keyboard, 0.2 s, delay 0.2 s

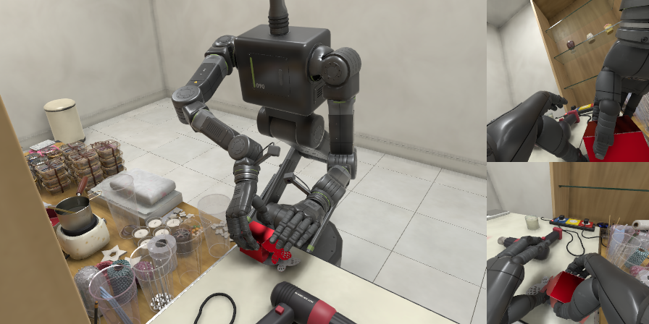R 16 573 654, 43 83 -36, -60 -4 -80, 55, tips 16 10 125, 21 81 125, 4 80 125, -12 79 122, -28 77 109. L 52 558 609, -60 56 -58, 14 78 61, 96, tips 15 12 123, 21 -106 124, 4 -106 125, -13 -107 122, -28 -104 102. Camera 628, -2 49 87, 100 5 0

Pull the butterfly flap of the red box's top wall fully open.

R> x15 L> d6 r5 s6
